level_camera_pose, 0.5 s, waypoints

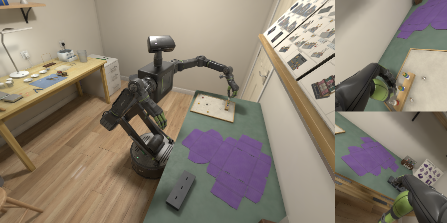R -31 585 682, 0 100 0, 89 0 -45, 96, tips 15 -12 123, 21 106 124, 4 106 125, -13 107 122, -28 104 102. L 594 718 1225, 0 100 1, -58 0 82, 7, tips 15 -35 124, 24 -58 125, 6 -57 126, -10 -42 57, -22 -41 52. Base. Camera 835, 4 60 80, 100 -6 0
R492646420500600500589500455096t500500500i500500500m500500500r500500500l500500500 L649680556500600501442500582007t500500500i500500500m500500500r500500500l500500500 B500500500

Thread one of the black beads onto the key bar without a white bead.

L648684557500600501442500582000t499492497i499503499m500505498
